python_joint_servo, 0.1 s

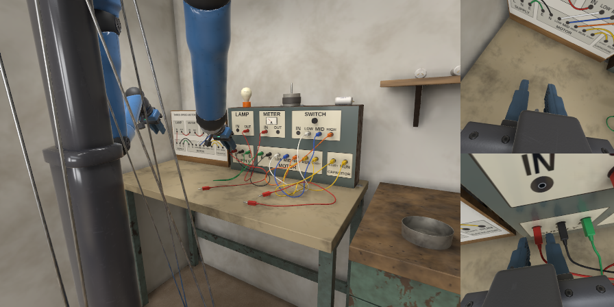R joints -43 32 61 -31 -64 50, 630 153 133, 67 0 -74, -1 -100 0, 27. L joints 40 -11 136 15 -85 -18, 415 418 231, 64 20 -74, 30 -95 0, 27. Torso joints 742. Base. Camera -367 -592 373, 78 59 -22, 59 -80 -5
right.servo_j([-0.746, 0.566, 1.061, -0.536, -1.109, 0.865])
right.gripper.move(0.027)
left.servo_j([0.690, -0.192, 2.382, 0.258, -1.488, -0.316])
left.gripper.move(0.027)
torso.move(0.742)
base.move(0.000, 0.000, 0.000)

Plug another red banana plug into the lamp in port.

right.servo_j([-0.784, 0.453, 1.314, -0.501, -1.225, 0.781])
left.servo_j([0.690, -0.193, 2.384, 0.258, -1.489, -0.316])
